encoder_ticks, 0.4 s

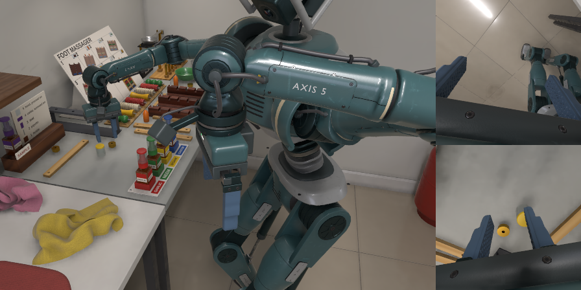R joints 68 53 -74 86 -103 88 107, 502 -321 87, -1 0 -100, 96 26 -1, 43. L joints 17 118 4 115 124 -97 24, 305 396 373, 0 0 -100, 0 -100 0, 110. Torso joints 410. Base. Camera 423 839 753, -21 -82 -53, -97 25 1
2819,2646,1208,3028,881,3049,3261,43,2237,3395,2096,3355,3461,944,2320,110,410,0,0,2048

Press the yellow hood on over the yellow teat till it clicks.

2814,2609,1204,2905,870,3016,3177,43,2237,3394,2095,3356,3461,944,2320,110,410,0,0,2048
